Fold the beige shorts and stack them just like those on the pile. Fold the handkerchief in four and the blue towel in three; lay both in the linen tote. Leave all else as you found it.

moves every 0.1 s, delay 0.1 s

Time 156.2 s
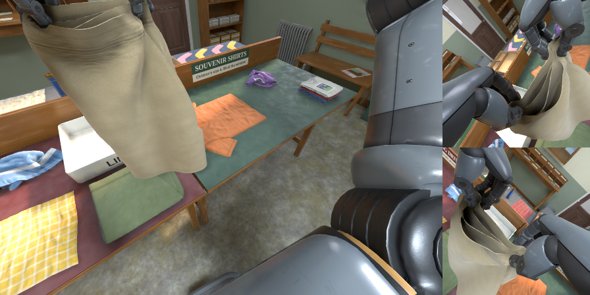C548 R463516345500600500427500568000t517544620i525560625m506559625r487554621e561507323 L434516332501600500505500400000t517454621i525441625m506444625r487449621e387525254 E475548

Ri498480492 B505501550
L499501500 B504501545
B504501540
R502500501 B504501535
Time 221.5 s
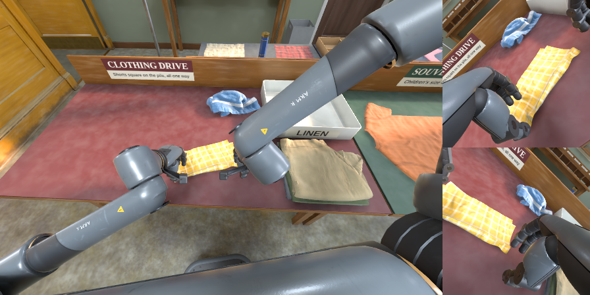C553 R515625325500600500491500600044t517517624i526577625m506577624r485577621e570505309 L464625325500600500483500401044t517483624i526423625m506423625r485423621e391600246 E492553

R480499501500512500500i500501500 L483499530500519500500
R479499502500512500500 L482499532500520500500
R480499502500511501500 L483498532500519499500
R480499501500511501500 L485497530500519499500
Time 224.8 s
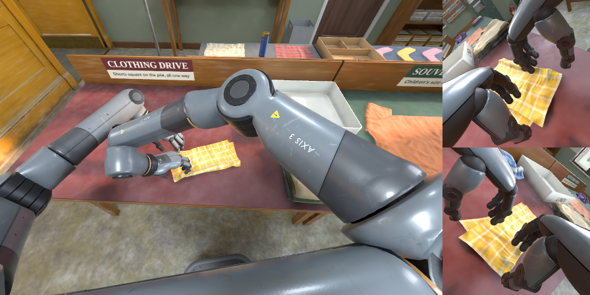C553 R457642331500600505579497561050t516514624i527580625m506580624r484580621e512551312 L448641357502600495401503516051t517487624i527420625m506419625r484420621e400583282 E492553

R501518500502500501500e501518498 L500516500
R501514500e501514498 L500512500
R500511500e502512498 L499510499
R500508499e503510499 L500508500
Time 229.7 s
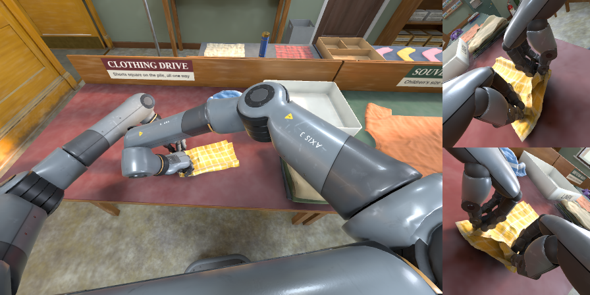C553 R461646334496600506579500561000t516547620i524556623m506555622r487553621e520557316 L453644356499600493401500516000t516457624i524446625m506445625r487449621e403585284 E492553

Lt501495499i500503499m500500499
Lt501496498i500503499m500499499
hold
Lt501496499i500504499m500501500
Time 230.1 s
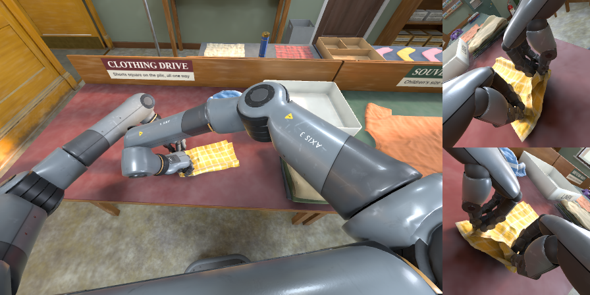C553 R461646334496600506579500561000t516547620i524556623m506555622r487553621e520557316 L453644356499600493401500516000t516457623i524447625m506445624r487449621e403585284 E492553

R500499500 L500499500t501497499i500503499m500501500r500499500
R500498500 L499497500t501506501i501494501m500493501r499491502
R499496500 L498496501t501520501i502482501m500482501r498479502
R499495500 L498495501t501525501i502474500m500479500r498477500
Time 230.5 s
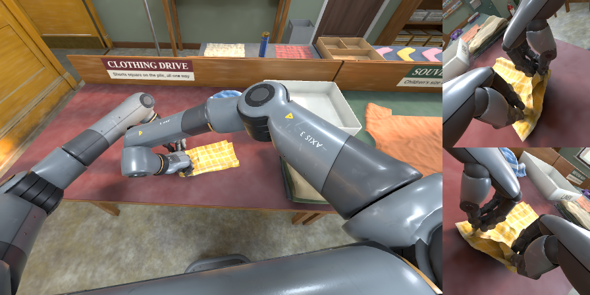C553 R461645335496600506579500561000t516547620i524556623m506555622r487553621e520557316 L453643356499600493401500516001t516460624i524444625m506442625r487443622e402584284 E492553

R499495500 L498494501t500525499i502481499r498478499
R499495500 L498494501t500516499i501487499m500487500
R499494500 L498494501m500492500
R499494500 L498493501
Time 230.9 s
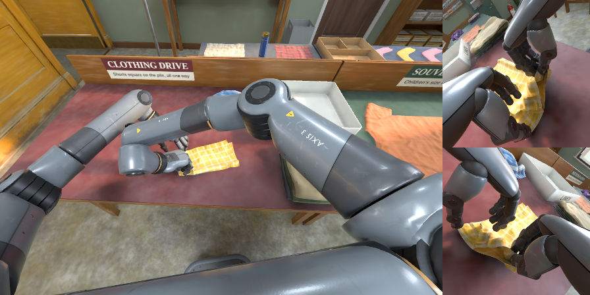C553 R460643335496600506579500561000t516547620i524556623m506555622r487553621e520556317 L452641356499600493401500516051t517487624i527420625m506420625r484418621e402584284 E492553

R498494500 L498493501
R498494500 L498493501
R499494500 L497493501
R499494500 L497493501
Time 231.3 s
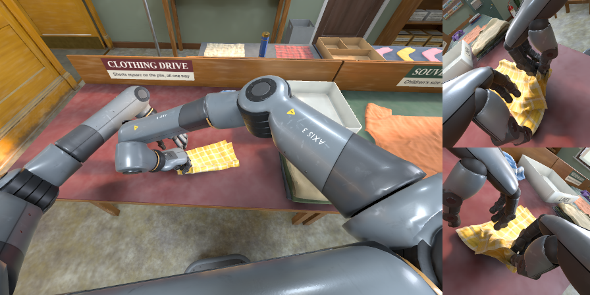C553 R460640335496600506579500561000t516547620i524556623m506555622r487553621e520554317 L451638357499600493401500516055t517489624i527418625m506418625r484417621e401582284 E492553

R498494499 L498493501
R498494499 L498493502
R499494500 L498493501
R499494500 L498494501
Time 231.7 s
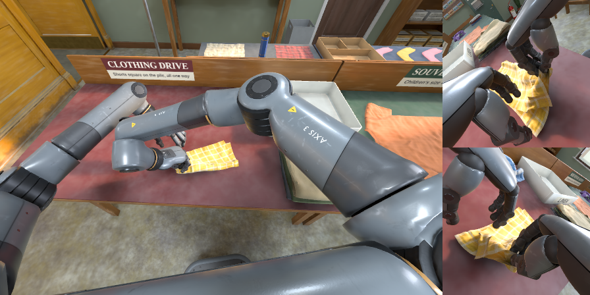C553 R459638334496600506579500561000t516547620i524556623m506555622r487553621e520553317 L450635358499600493401500516055t517489624i527418625m506418625r484417621e401581285 E492553

R499495500 L498495501
R499495500 L498495501
R499496500 L498495501
hold
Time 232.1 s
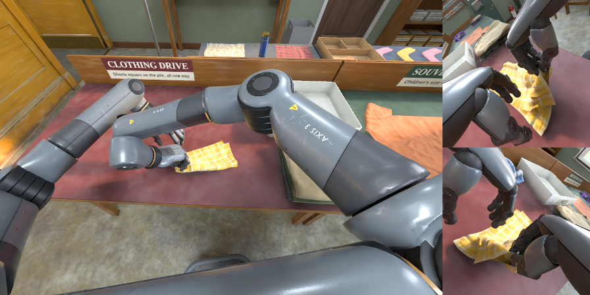C553 R458635335496600506579500561000t516547620i524556623m506555622r487553621e520552317 L449633358499600493401500516055t517489624i527418625m506418625r484417621e400580285 E492553

hold
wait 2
R501503498
R502506496
R502508496
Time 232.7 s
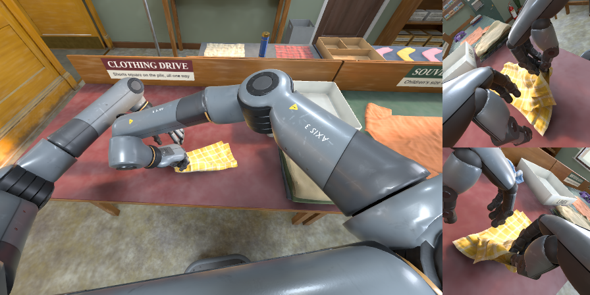C553 R458636334496600506579500561000t516547620i524556623m506555622r487553621e520552317 L449632358499600493401500516055t517489624i527418625m506418625r484417621e400580285 E492553

R502509496
R502509495
R502509494
R502509494
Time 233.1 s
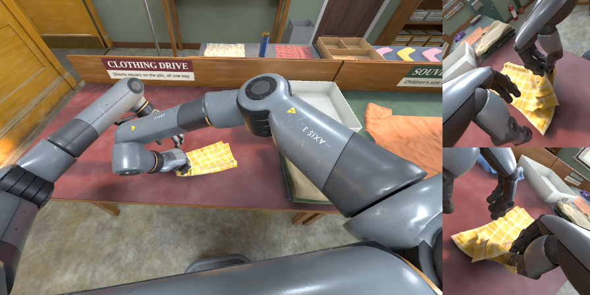C553 R459639332496600506579500561000t516547620i524556623m506555622r487553621e520554317 L449632358499600493401500516055t517489624i527418625m506418625r484417621e400580285 E492553

R503509493
R503509492
R502509491
R501508490
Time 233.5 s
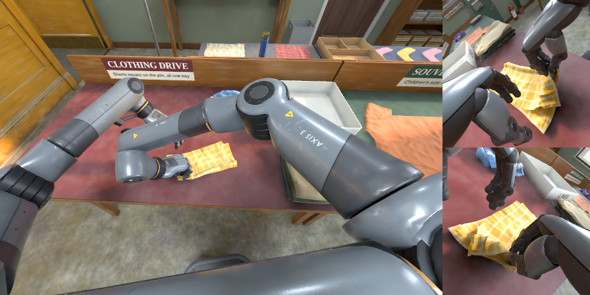C553 R460643329496600506579500561000t516547620i524556623m506555622r487553621e520556316 L449632358499600493401500516055t517489624i527418625m506418625r484417621e400580285 E492553

R501507490
R502507492
R502507493
R502506493
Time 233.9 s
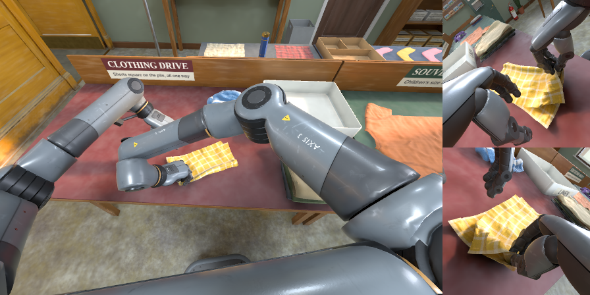C553 R461647325496600506579500561000t516547620i524556623m506555622r487553621e519558316 L449632358499600493401500516055t517489624i527418625m506418625r484417621e400580285 E492553

R501506493
R501505494
R501504495
R501503496
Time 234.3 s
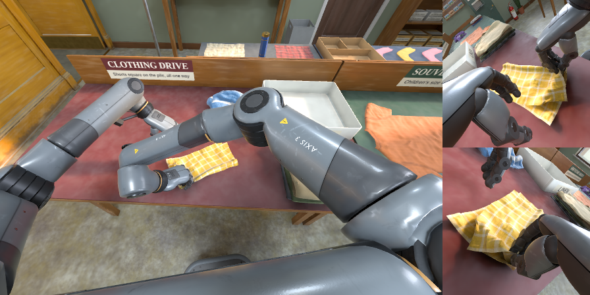C553 R462649323496600506579500561000t516547620i524556623m506555622r487553621e519559315 L449632358499600493401500516055t517489624i527418625m506418625r484417621e400580285 E492553

hold
R500500500
hold
hold
hold
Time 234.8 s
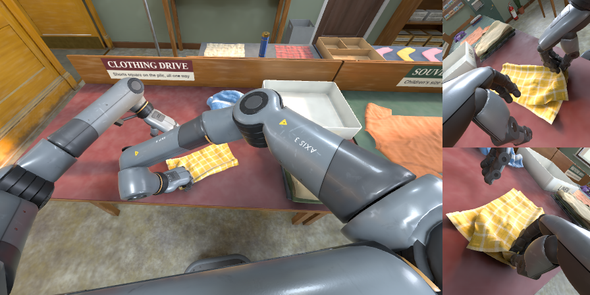C553 R462650322496600506579500561000t516547620i524556623m506555622r487553621e519560315 L449632358499600493401500516055t517489624i527418625m506418625r484417621e400580285 E492553

R500499500
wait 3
Rt503515493i499488495m500498499r500502500
R500499499t502497500i500502499m500508501r499509501
Rt500476504i502517501m500514502r498519501
Rt500468504i502519501m500518502r498522500
Rt500472503i502519501m500515501
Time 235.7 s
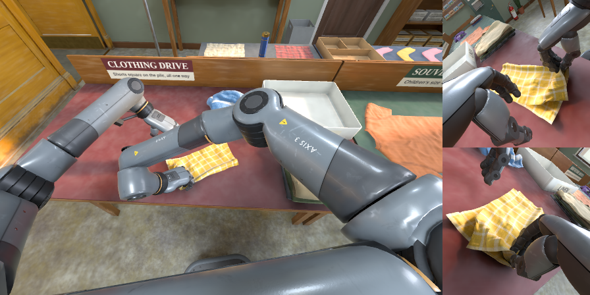C553 R462650322496600506579500561004t517541621i525561623m506562623r486563622e518559315 L449632358499600493401500516055t517489624i527418625m506418625r484417621e400580285 E492553

Rt500486500i501509500m500511500r499508499
Rt500496500
hold
hold
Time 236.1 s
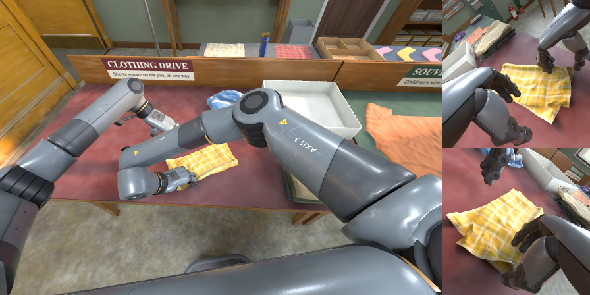C553 R462650322496600506579500561047t517515623i526578624m506578624r485578621e518559315 L449632358499600493401500516055t517489624i527418625m506418625r484417621e400580285 E492553

hold
hold
hold
R499500500
R499500499
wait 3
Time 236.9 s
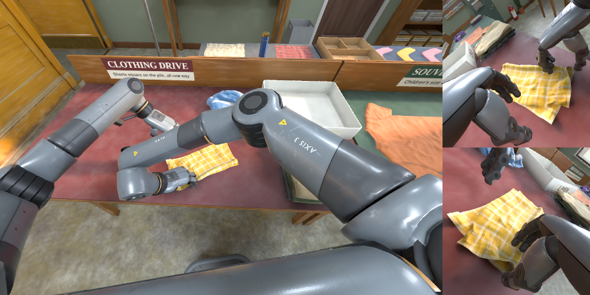C553 R461650321496600506579500561048t517515624i526578624m506579624r485579621e518560315 L449632358499600493401500516055t517489624i527418625m506418625r484417621e400580285 E492553

R499499499
hold
R498500499
R497499498
R496498497
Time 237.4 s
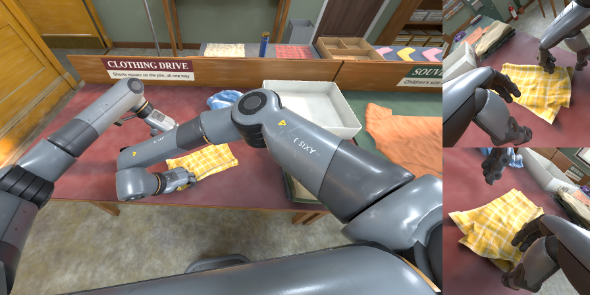C553 R461650321496600506579500561048t517515624i526578624m506579624r485579621e518560315 L449632358499600493401500516055t517489624i527418625m506418625r484417621e400580285 E492553

R494497495
R492497493
R492496493
R494494495e498504498
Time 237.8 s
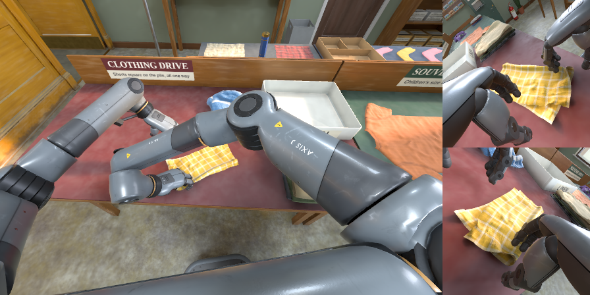C553 R458648319496600506579500561048t517515624i526578624m506579624r485579621e516560313 L449632358499600493401500516055t517489624i527418625m506418625r484417621e400580285 E492553

R498493497499498500500e502504501
R503492499499496500500
R508489501499495499500
R512486502499494499500
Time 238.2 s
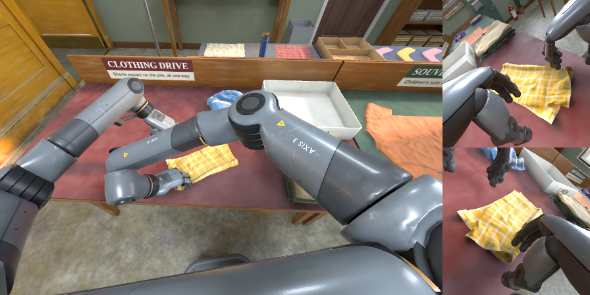C553 R458645318496600505577500564048t517515624i526578624m506579624r485579621e516560314 L449632358499600493401500516055t517489624i527418625m506418625r484417621e400580285 E492553

R516485501499494499500
R520483502499494499500
R522482502499495498500
R523482502499495498500
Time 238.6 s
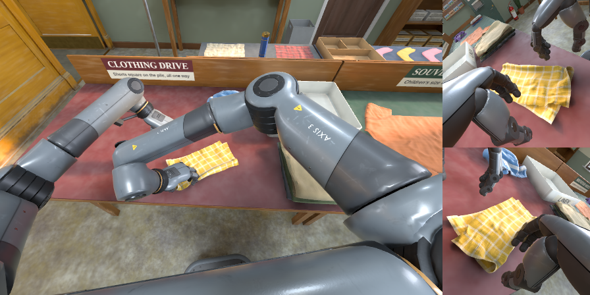C553 R465638318497600503571500571048t517515624i526578624m506579624r485579621e523553318 L449632358499600493401500516055t517489624i527418625m506418625r484417621e400580285 E492553

R523482502499494499500
R523482502499494499500
R521484502499495498500
R518485502499495498500
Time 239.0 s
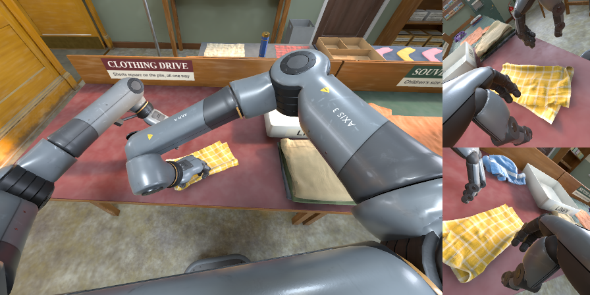C553 R475630319498600502565500576048t517515624i526578624m506579624r485579621e534546322 L449632358499600493401500516055t517489624i527418625m506418625r484417621e400580285 E492553

R513489501499496499500
R506495500499498499500
hold
hold
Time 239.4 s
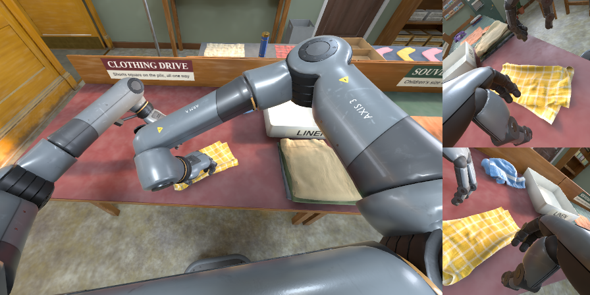C553 R480627320500600500561500579048t517515624i526578624m506579624r485579621e540541323 L449632358499600493401500516055t517489624i527418625m506418625r484417621e400580285 E492553

hold
hold
L497502489497497503500
L493504479493494506500
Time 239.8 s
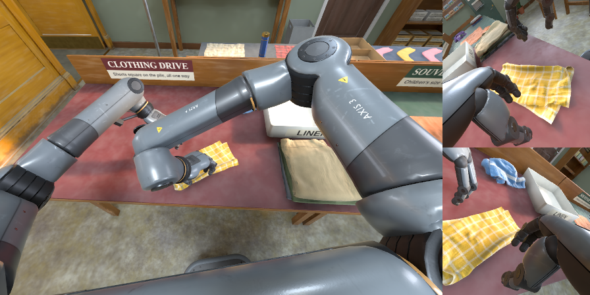C553 R480627319500600500561500579048t517515624i526578624m506579624r485579621e539541323 L449632358498600493401500516055t517489624i527418625m506417625r484417621e400580285 E492553

R500500500 L490505472491493507500
L489505468491494507500
L489506467491494507500
L489506468491493506500
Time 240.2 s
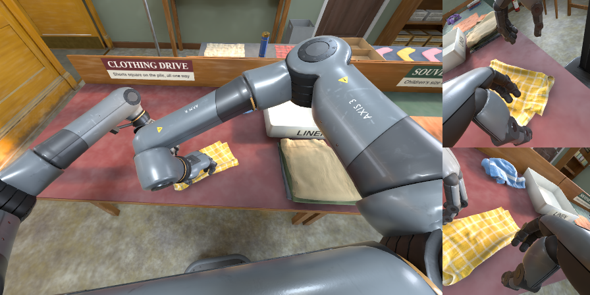C553 R480627320500600500561500579048t517515624i526578624m506579624r485579621e540541323 L444635345489597480401490507055t517489624i527418625m506417625r484417621e394581278 E492553

L490507470491493506500e487497486
L491508474490494507500e490495489
L493508481490494507500
L496508489492494506500
